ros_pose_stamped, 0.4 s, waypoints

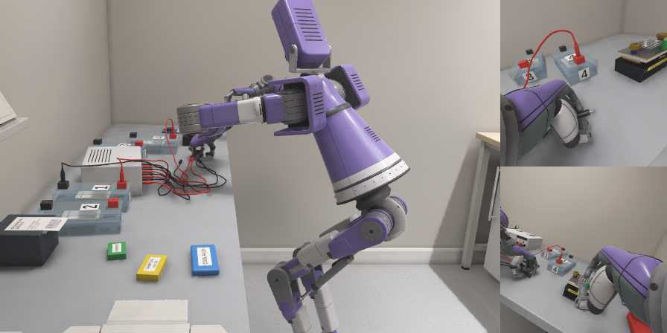R 600 -263 152, 11 55 -83, 66 58 48, 10, tips 17 29 107, 18 65 108, 7 44 74, -10 40 66. L 556 4 2, 14 -38 -92, -93 -37 1, 10, tips 17 -29 106, 17 -65 108, 6 -43 74, -10 -41 66. Base. Camera -608 1590 518, 49 -83 -27, -85 -52 4
right_pose: {position: {x: 0.6001, y: -0.2633, z: 0.1521}, orientation: {x: -0.353, y: -0.888, z: -0.291, w: 0.052}}
right_gripper: {position: 0.0098}
right_thumb: {thumb_x: 0.0174, thumb_y: 0.0293, thumb_z: 0.1067}
right_index: {index_x: 0.0176, index_y: 0.0646, index_z: 0.1077}
right_middle: {middle_x: 0.0066, middle_y: 0.0437, middle_z: 0.0740}
right_ring: {ring_x: -0.0103, ring_y: 0.0402, ring_z: 0.0658}
left_pose: {position: {x: 0.5560, y: 0.0042, z: 0.0016}, orientation: {x: 0.811, y: -0.548, z: 0.168, w: 0.119}}
left_gripper: {position: 0.0100}
left_thumb: {thumb_x: 0.0171, thumb_y: -0.0292, thumb_z: 0.1064}
left_index: {index_x: 0.0174, index_y: -0.0654, index_z: 0.1078}
left_middle: {middle_x: 0.0060, middle_y: -0.0431, middle_z: 0.0737}
left_ring: {ring_x: -0.0100, ring_y: -0.0406, ring_z: 0.0655}
base: {forward: 0.0000, left: 0.0000, turn_left: 0.000}

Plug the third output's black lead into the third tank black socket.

right_pose: {position: {x: 0.6003, y: -0.2635, z: 0.1518}, orientation: {x: -0.353, y: -0.888, z: -0.291, w: 0.052}}
right_gripper: {position: 0.0097}
right_thumb: {thumb_x: 0.0169, thumb_y: 0.0288, thumb_z: 0.1065}
right_index: {index_x: 0.0176, index_y: 0.0644, index_z: 0.1077}
right_middle: {middle_x: 0.0066, middle_y: 0.0439, middle_z: 0.0736}
right_ring: {ring_x: -0.0103, ring_y: 0.0402, ring_z: 0.0659}
left_pose: {position: {x: 0.5501, y: 0.0017, z: 0.0017}, orientation: {x: 0.811, y: -0.548, z: 0.168, w: 0.119}}
left_gripper: {position: 0.0105}
left_thumb: {thumb_x: 0.0171, thumb_y: -0.0293, thumb_z: 0.1064}
left_index: {index_x: 0.0171, index_y: -0.0659, index_z: 0.1080}
left_middle: {middle_x: 0.0058, middle_y: -0.0434, middle_z: 0.0740}
left_ring: {ring_x: -0.0100, ring_y: -0.0409, ring_z: 0.0649}
